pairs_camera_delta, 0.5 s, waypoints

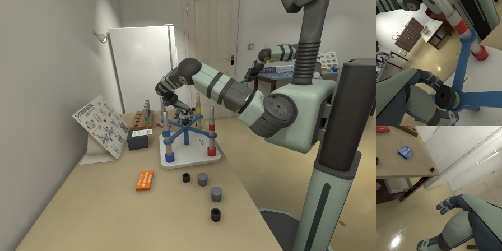R 361 -216 1208, 6 92 39, -48 -31 82, 64, tips 12 0 105, 20 77 105, 5 77 106, -9 34 55. L -19 -26 964, 6 92 38, -97 14 -18, 53, tips 13 -7 104, 20 -72 105, 5 -72 105, -9 -34 55. Base. Camera 521, -5 -92 -40

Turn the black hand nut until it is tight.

R: position x=-1 y=+0 z=+0 rotation rx=+0.0 ry=+0.0 rz=+0.0 grip=+1 thumb thumb_x=+0 thumb_y=+0 thumb_z=+0 index index_x=+0 index_y=+0 index_z=+0 middle middle_x=+0 middle_y=+0 middle_z=+0 ring ring_x=+0 ring_y=+0 ring_z=+0 | L: position x=+1 y=-1 z=+0 rotation rx=-3.1 ry=-54.3 rz=-22.9 grip=+1 thumb thumb_x=+0 thumb_y=+1 thumb_z=+0 index index_x=+0 index_y=-1 index_z=+0 middle middle_x=+0 middle_y=+0 middle_z=+0 ring ring_x=+0 ring_y=+0 ring_z=+0 | base forward=+0 left=+0 turn_left=+0.0
